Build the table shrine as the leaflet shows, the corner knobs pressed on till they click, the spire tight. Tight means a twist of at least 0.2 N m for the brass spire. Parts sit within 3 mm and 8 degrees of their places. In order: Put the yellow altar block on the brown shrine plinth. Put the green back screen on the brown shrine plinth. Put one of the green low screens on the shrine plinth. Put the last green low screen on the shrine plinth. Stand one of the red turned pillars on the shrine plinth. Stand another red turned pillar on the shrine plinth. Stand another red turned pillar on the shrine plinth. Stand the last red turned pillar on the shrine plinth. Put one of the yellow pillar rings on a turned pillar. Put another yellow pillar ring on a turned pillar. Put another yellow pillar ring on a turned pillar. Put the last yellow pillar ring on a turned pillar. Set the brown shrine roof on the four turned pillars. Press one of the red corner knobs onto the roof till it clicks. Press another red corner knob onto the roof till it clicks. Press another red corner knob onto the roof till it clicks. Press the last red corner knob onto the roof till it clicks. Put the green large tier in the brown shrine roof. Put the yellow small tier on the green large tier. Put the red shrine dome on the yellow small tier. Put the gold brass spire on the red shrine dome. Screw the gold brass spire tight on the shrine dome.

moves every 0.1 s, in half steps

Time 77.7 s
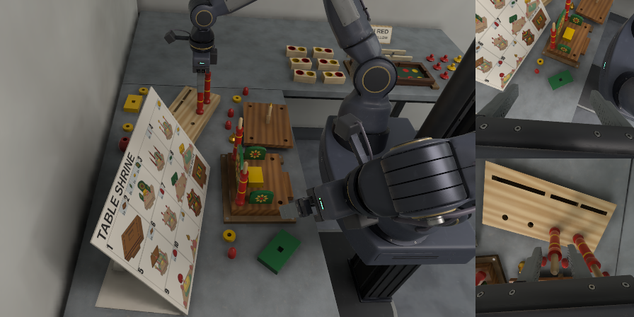C547 R489669481500600500494500600038e557573494 L545622340480585548593500537110e631558329

hold
R500498500500500500462
hold
hold
hold
hold
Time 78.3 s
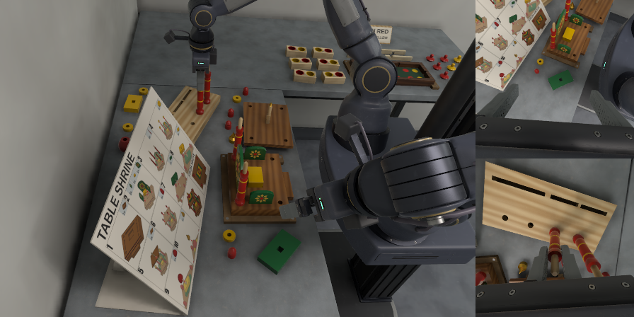C547 R489669481500600500494500600019e557574494 L545622340480585548593500537110e631558329

hold
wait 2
R502482502
R502464502
R502452500
R504450497
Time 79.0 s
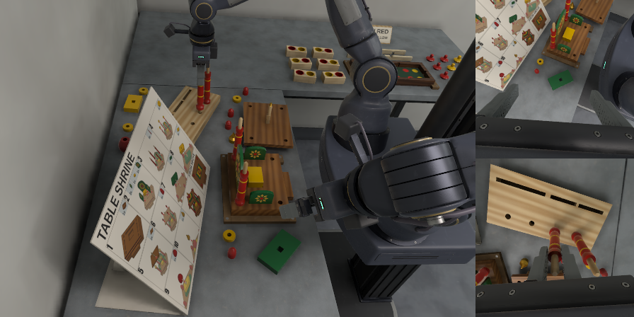C547 R489663481500600500494500600019e559572493 L545622340480585548593500537110e631558329

R512454491
R525466481
R543474462
R560478447
R574482436
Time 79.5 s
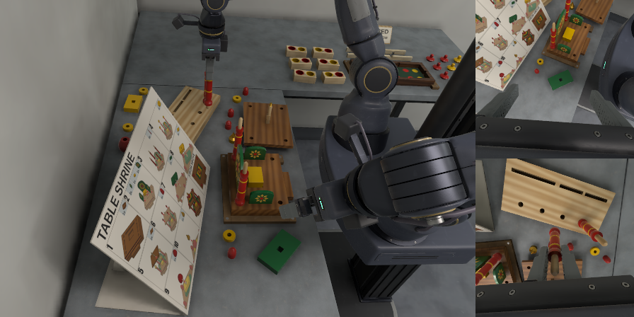C547 R497655474500600500494500600019e567565491 L545622340481585548593500537110e631558329

R578488431
R581492428
R582494430
R582496430
R583498428
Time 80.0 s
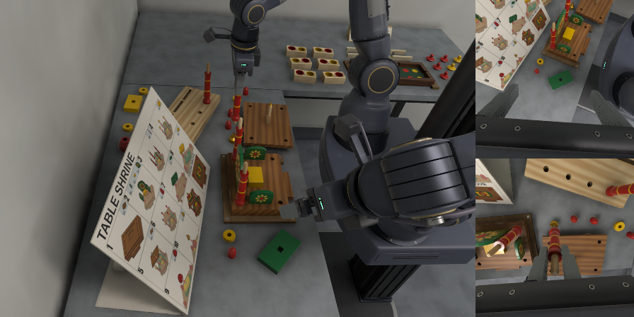C547 R518653455500600500494500600019e580558488 L545622340481585548593500537110e631558329

R581502428
R582504430
R580508430
R574512436
R559518449
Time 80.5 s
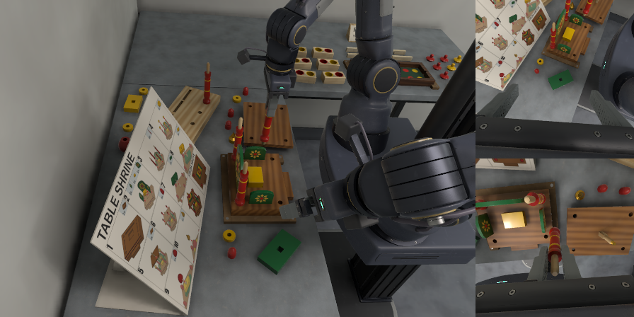C547 R539655436500600500494500600019e585556485 L545622340480585548593500537110e631558329

R544522464
R523526481
R509528494
R502518500
hold
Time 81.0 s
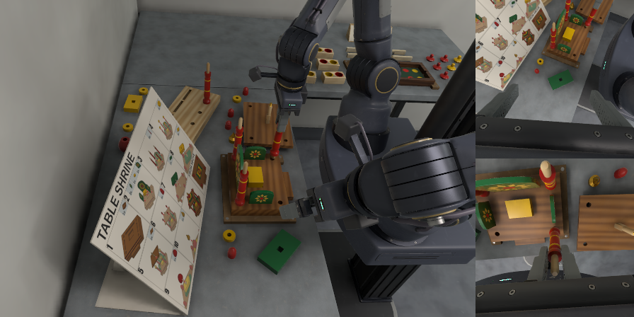C547 R545661431500600500494500600019e581556483 L545622340480585548593500537110e631558329

hold
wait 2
R500498502
R501500504500500502500
hold
hold
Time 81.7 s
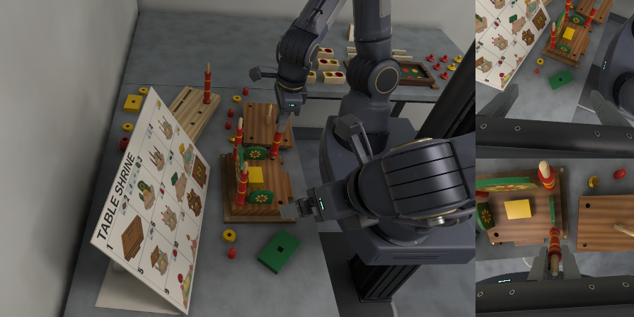C547 R544661432500600500494500600019e581556483 L545622340480585548593500537110e631558329

R500498500
hold
hold
R502500500
R502504500
R502506500
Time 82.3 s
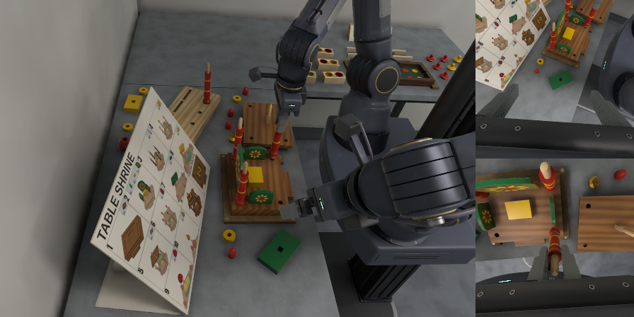C547 R544661431500600500494500600019e581556483 L545622340480585548593500537110e631558329

R502508502
R502510502
R502512500
R502514500
R502516502
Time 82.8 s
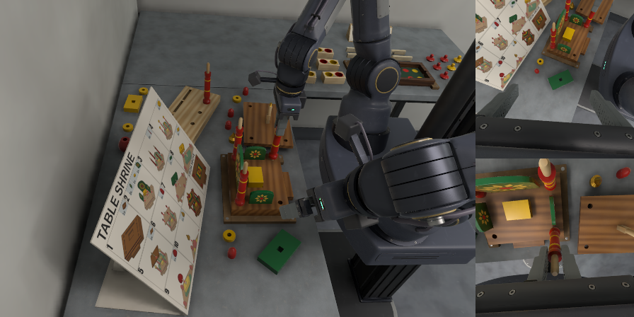C547 R544665431500600500494500600019e579557482 L545622340480585548593500537110e631558329

R502514502
R502510502
hold
hold
R500500500500500500515
hold
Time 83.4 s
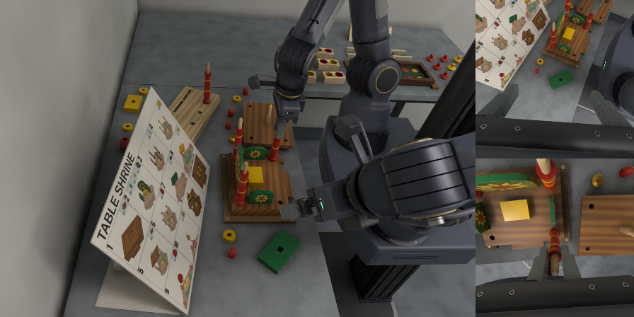C547 R544667431500600500494500600019e577557481 L545622340480585548593500537110e631558329

hold
R502500502
hold
hold
R500496502500500500504
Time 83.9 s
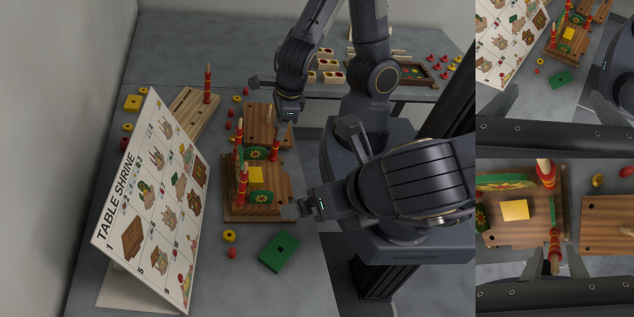C547 R544667431500600500494500600034e577557481 L545622340480585548593500537110e631558329

R502480500
R502460500
R502436502
R499418504
R491416516
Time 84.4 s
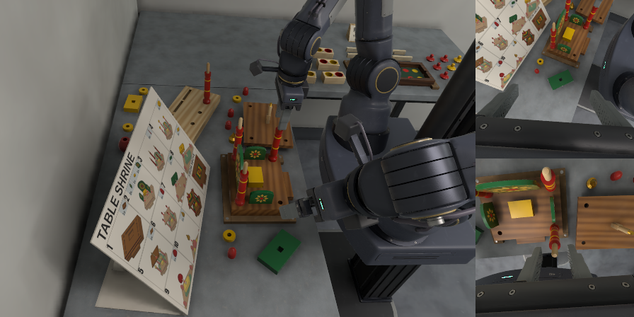C547 R544655432500600500494500600038e586555484 L545622340480585549593500537110e631558329

R480424531
R462442553
R446454573
R435470583
R432480588
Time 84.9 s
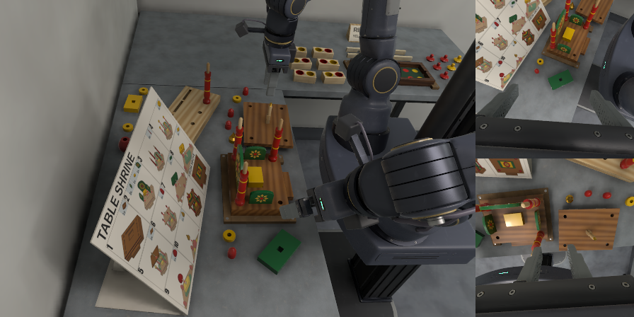C547 R533640446500600500494500600038e593555488 L545622340480585549593500537110e631558329

R433490589
R432496588
R431502592
R431506590
R432510588e454520516
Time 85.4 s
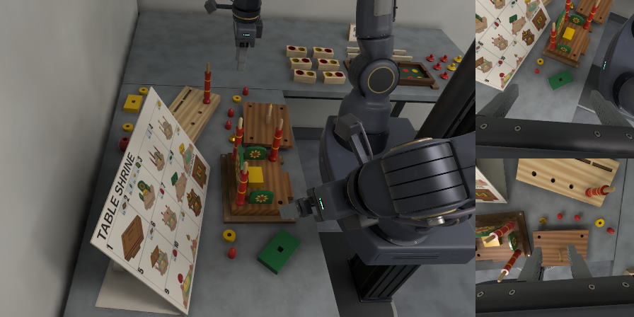C547 R516639467500600500494500600038e586557490 L545622340480585548593500537110e631558329

R432514588
R434518587
R437522582
R447526570
R458530556
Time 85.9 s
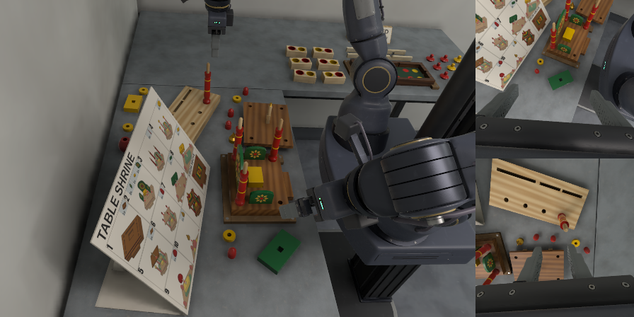C547 R497645491501600500494500600038e572564494 L545622340480585548593500537110e631558329

R476528532
R490526512
R498516502
hold
hold
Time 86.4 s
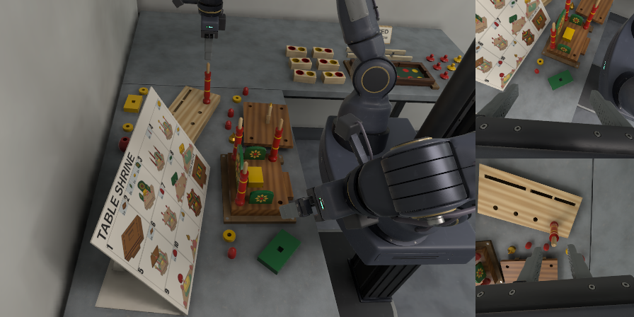C547 R493650496500600500494500600038e568567495 L545622340480585548593500537110e631558329

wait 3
R504498499
hold
hold
R502498500
hold
R502500500
R502514500
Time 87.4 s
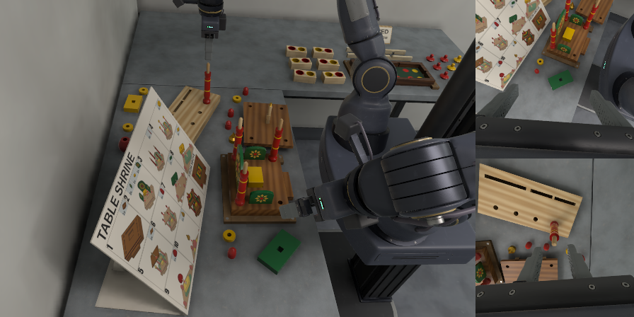C547 R493650495500600500494500600038e568567495 L545622340480585548593500537110e631558329

R504530499
R504544499
R502550500
R502556500
R502554500
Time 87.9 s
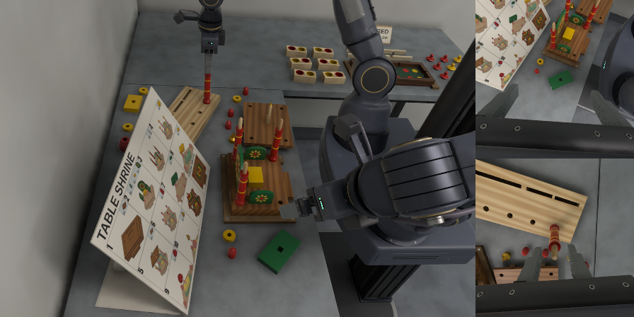C547 R494663495500600500494500600038e564569496 L545622340480585548593500537110e631558329

R502544500
R502532500
R502518500
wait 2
R502498500500500500462
hold
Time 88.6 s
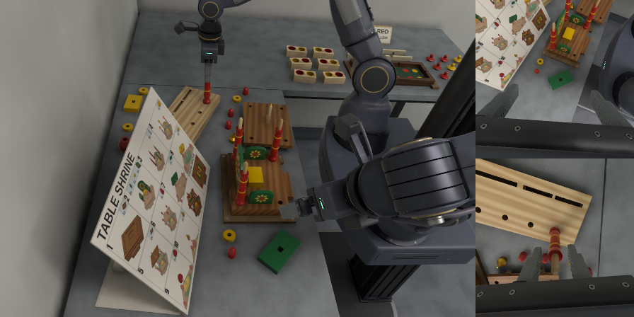C547 R494669495500600500494500600038e562572497 L545622340480585548593500537110e631558329

hold
hold
hold
R502498502
hold
hold
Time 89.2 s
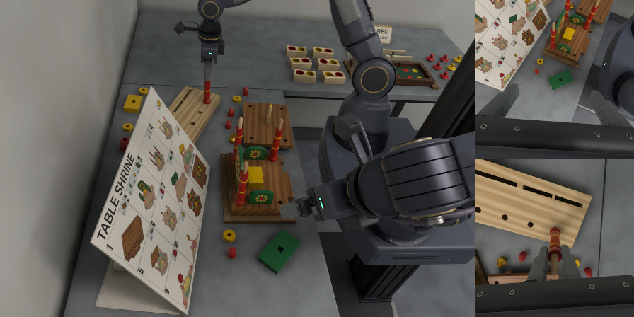C547 R494669495500600500494500600019e562572497 L545622340480585548593500537110e631558329

hold
R502480500
R502462500
R502450500
R504446497
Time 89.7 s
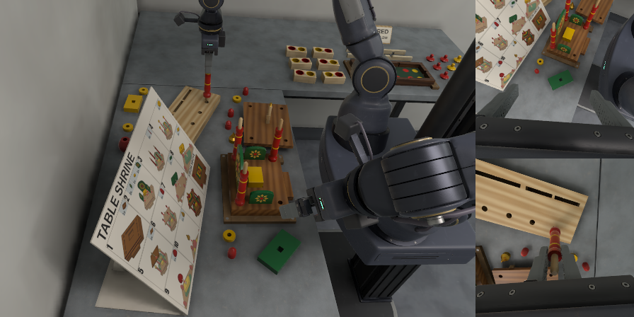C547 R494662495500600500494500600019e564570496 L545622340480585548593500537110e631558329

R509446484
R517448466
R533454442
R543458420
R550468406
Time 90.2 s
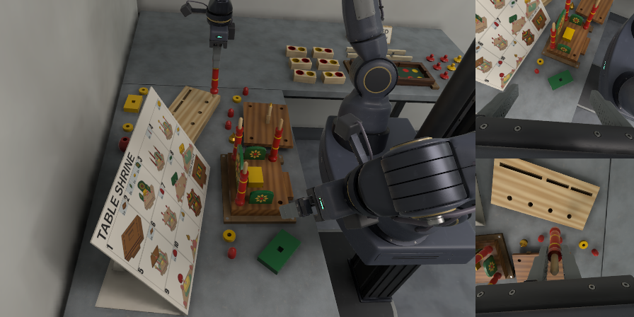C547 R501649481500600501494499600019e572563492 L545622340480585548593500537110e631558329

R553476401
R553482401
R553486399
R553490401
R553492401
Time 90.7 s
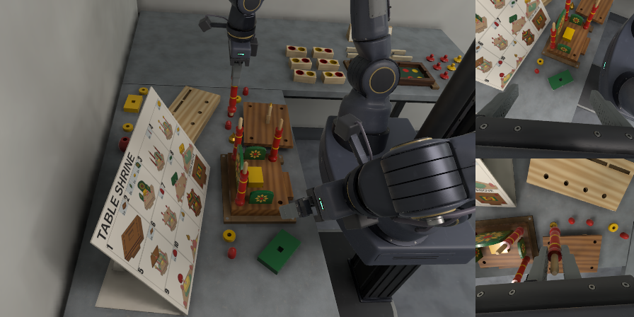C547 R515646455500600501494499600019e580558487 L545622340481585548593500537110e631558329

R555494401
R555496401
R555498401
R553502401
R551506402e476502474
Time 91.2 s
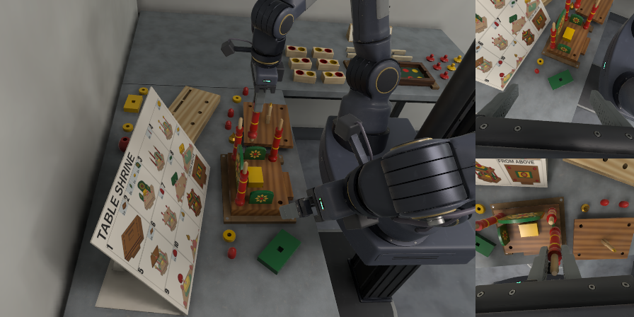C547 R527645431500600501494499600019e579557481 L545622340480585548593500537110e631558329

R553508399e471502467
R553512401
R555514401
R553522403
R547528411
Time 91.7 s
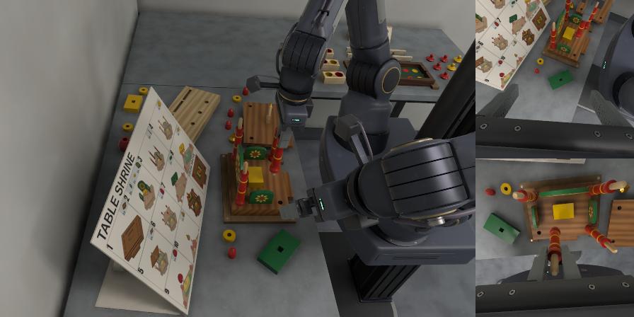C547 R543650402500600501494499600019e571558469 L545622340480585548593500537110e631558329

R540538426
R528544449
R516542476
R507534494
R502518502
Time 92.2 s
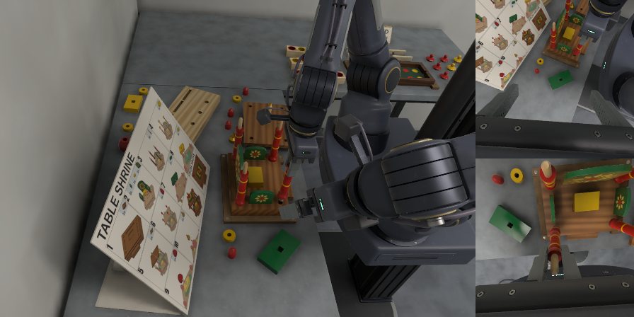C547 R548661392500600501494499600019e565560457 L545622340480585548593500537110e631558329

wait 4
R501500504
hold
hold
R503498504
hold
hold
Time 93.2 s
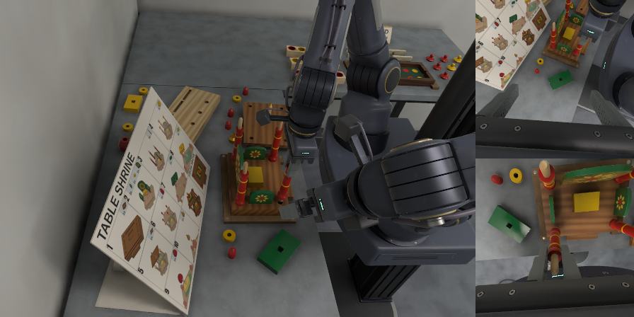C547 R547661393500600500494500600019e565560457 L545622340480585549593500537110e631558329

R502498498
R501498496
R502500498
R502504502
R502508502
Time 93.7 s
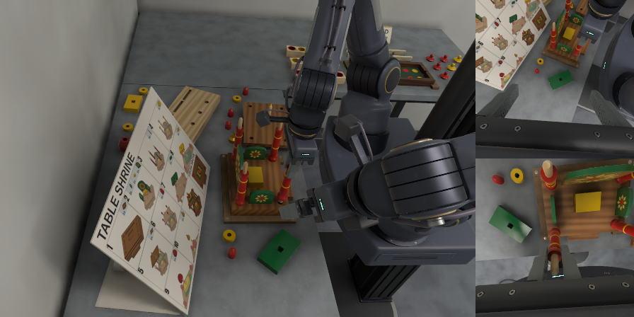C547 R547661392500600500494500600019e564561456 L545622340480585549593500537110e631558329

R502510502
R502512502
R502512502
R502514502
R502516502
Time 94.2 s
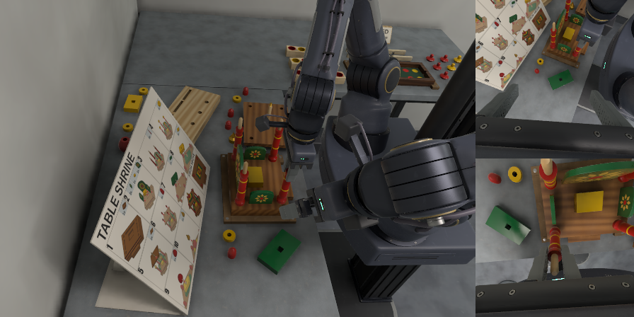C547 R547665392500600501494499600019e563562454 L545622340480585549593500537110e631558329

R502512502498500500500
R502508502
hold
hold
R502500500
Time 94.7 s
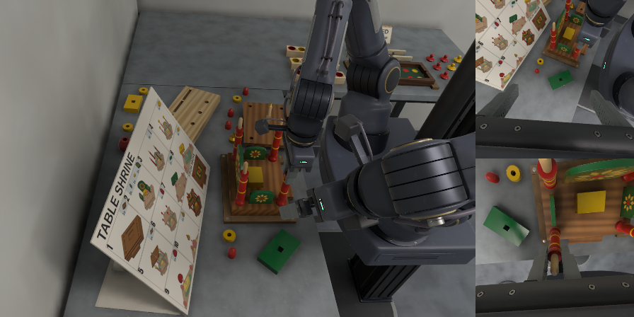C547 R547667392500600500494500600019e563562454 L545622340480585549593500537110e631558329

hold
R502500500498500500515
hold
hold
hold
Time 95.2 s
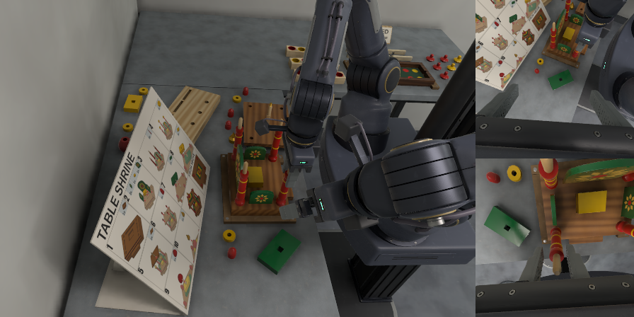C547 R547667392500600500494500600034e562562453 L545622340480585549593500537110e631558329

R501496504500500500511
R501482504
R498466500
R483454489
R465448477
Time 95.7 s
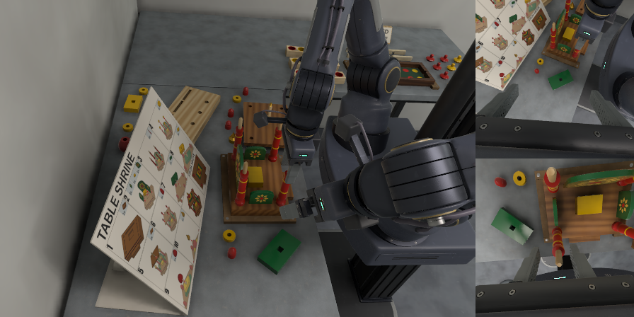C547 R545660390500600500494500600045e564561455 L545622340480585549593500537110e631558329

R441454461
R424464450
R418488448e452538457
R415512446
R427542454
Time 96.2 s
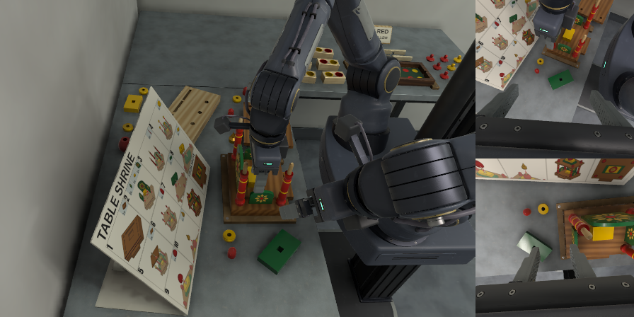C547 R527655378501600500494500600045e555569446 L545622340480585548593500537110e631558329

R439568460
R457588472
R469600480
R482596491
R491588496
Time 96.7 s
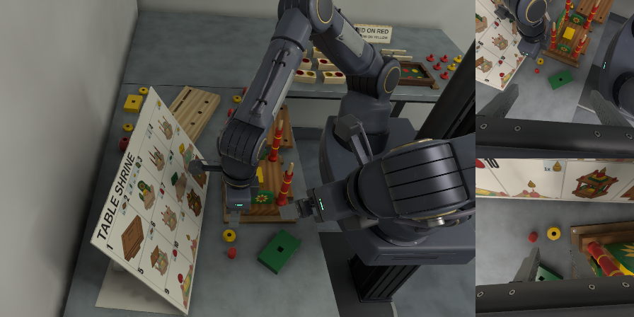C547 R515680370500600500494500600045e545583434 L545622340480585548593500537110e631558329

R498566498
R502544500
R502520502
hold
hold
hold
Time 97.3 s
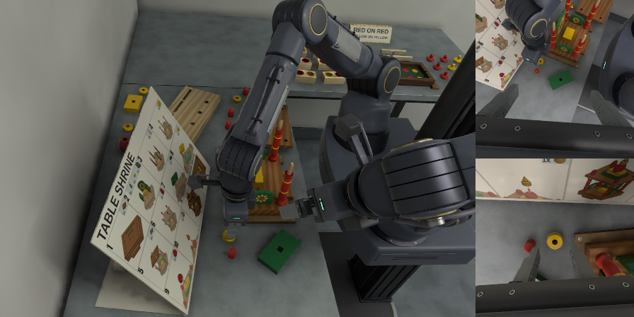C547 R515688370500600500494500600045e542588431 L545622340480585549593500537110e632558329

R502512502
R502526502
R503540504e487524495
R500542502
R500538502
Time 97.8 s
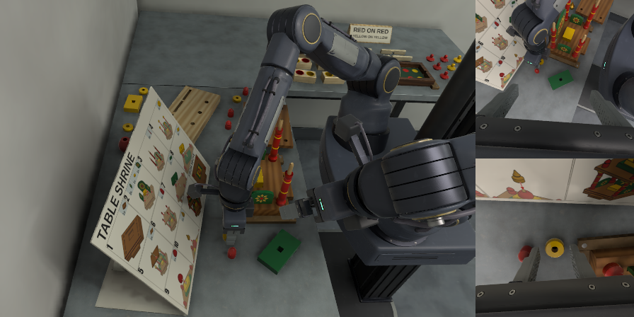C547 R515697370500600500494500600045e540592429 L545622340480585549593500537110e631558329

R502528502
R502514502
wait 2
R502498502500500500460
R502500502500500500460
R500500502498500500460
